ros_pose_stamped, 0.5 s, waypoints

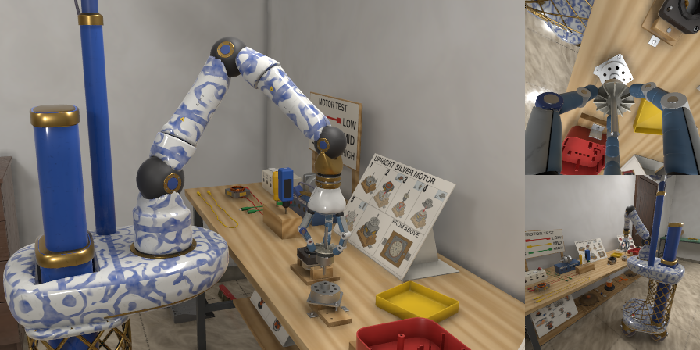R 414 -166 168, -1 3 -100, 99 -11 -1, 50, tips 0 -31 146, 29 18 146, -30 17 146. Base. Camera -176 -1250 656, 36 90 -25, 93 -37 0
pose: {position: {x: 0.4144, y: -0.1658, z: 0.1679}, orientation: {x: -0.744, y: -0.668, z: -0.006, w: 0.013}}
gripper: {position: 0.0504}
thumb: {thumb_x: 0.0000, thumb_y: -0.0307, thumb_z: 0.1457}
index: {index_x: 0.0295, index_y: 0.0176, index_z: 0.1464}
middle: {middle_x: -0.0300, middle_y: 0.0173, middle_z: 0.1463}
base: {forward: 0.0000, left: 0.0000, turn_left: 0.000}

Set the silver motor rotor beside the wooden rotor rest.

pose: {position: {x: 0.4157, y: -0.1669, z: 0.1573}, orientation: {x: -0.745, y: -0.667, z: -0.008, w: 0.012}}
gripper: {position: 0.0357}
thumb: {thumb_x: 0.0000, thumb_y: -0.0091, thumb_z: 0.1365}
index: {index_x: -0.0013, index_y: 0.0021, index_z: 0.1313}
middle: {middle_x: 0.0011, middle_y: 0.0011, middle_z: 0.1313}
